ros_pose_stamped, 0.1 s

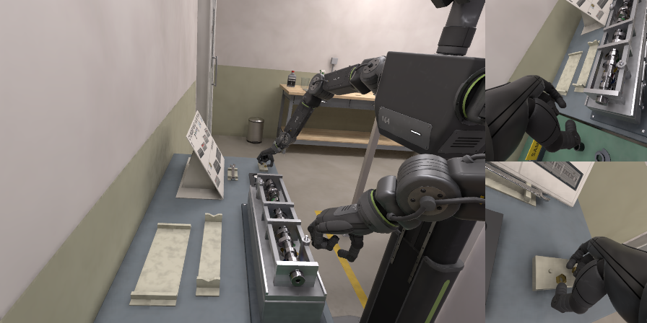R 282 -656 865, 0 0 -100, 73 -69 0, 14, tips 14 20 91, 14 59 92, 5 37 62, -8 34 56, -18 33 50. L 432 276 1125, 0 0 -100, -68 73 0, 12, tips 14 -22 91, 14 -57 91, 5 -36 62, -8 -34 56, -18 -33 50. Base. Camera 679 625 1454, -19 -90 -40, -98 18 8
right_pose: {position: {x: 0.2815, y: -0.6564, z: 0.8648}, orientation: {x: -0.919, y: -0.395, z: -0.001, w: 0.001}}
right_gripper: {position: 0.0145}
right_thumb: {thumb_x: 0.0138, thumb_y: 0.0205, thumb_z: 0.0906}
right_index: {index_x: 0.0140, index_y: 0.0585, index_z: 0.0919}
right_middle: {middle_x: 0.0051, middle_y: 0.0366, middle_z: 0.0623}
right_ring: {ring_x: -0.0084, ring_y: 0.0338, ring_z: 0.0556}
right_little: {little_x: -0.0180, little_y: 0.0328, little_z: 0.0504}
left_pose: {position: {x: 0.4317, y: 0.2759, z: 1.1250}, orientation: {x: 0.364, y: -0.931, z: -0.001, w: 0.000}}
left_gripper: {position: 0.0118}
left_thumb: {thumb_x: 0.0142, thumb_y: -0.0221, thumb_z: 0.0907}
left_index: {index_x: 0.0143, index_y: -0.0568, index_z: 0.0911}
left_middle: {middle_x: 0.0051, middle_y: -0.0363, middle_z: 0.0623}
left_ring: {ring_x: -0.0085, ring_y: -0.0337, ring_z: 0.0559}
left_little: {little_x: -0.0175, little_y: -0.0329, little_z: 0.0503}
base: {forward: 0.0000, left: 0.0000, turn_left: 0.000}

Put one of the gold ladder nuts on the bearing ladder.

right_pose: {position: {x: 0.2796, y: -0.6563, z: 0.8577}, orientation: {x: -0.919, y: -0.395, z: -0.002, w: 0.001}}
right_gripper: {position: 0.0152}
right_thumb: {thumb_x: 0.0138, thumb_y: 0.0197, thumb_z: 0.0906}
right_index: {index_x: 0.0138, index_y: 0.0581, index_z: 0.0915}
right_middle: {middle_x: 0.0051, middle_y: 0.0366, middle_z: 0.0630}
right_ring: {ring_x: -0.0087, ring_y: 0.0338, ring_z: 0.0558}
right_little: {little_x: -0.0174, little_y: 0.0329, little_z: 0.0503}
left_pose: {position: {x: 0.4314, y: 0.2760, z: 1.1251}, orientation: {x: 0.365, y: -0.931, z: -0.001, w: 0.000}}
left_gripper: {position: 0.0116}
left_thumb: {thumb_x: 0.0143, thumb_y: -0.0225, thumb_z: 0.0905}
left_index: {index_x: 0.0141, index_y: -0.0568, index_z: 0.0912}
left_middle: {middle_x: 0.0050, middle_y: -0.0363, middle_z: 0.0623}
left_ring: {ring_x: -0.0086, ring_y: -0.0335, ring_z: 0.0555}
left_little: {little_x: -0.0172, little_y: -0.0330, little_z: 0.0504}
base: {forward: -0.0001, left: 0.0001, turn_left: 0.000}
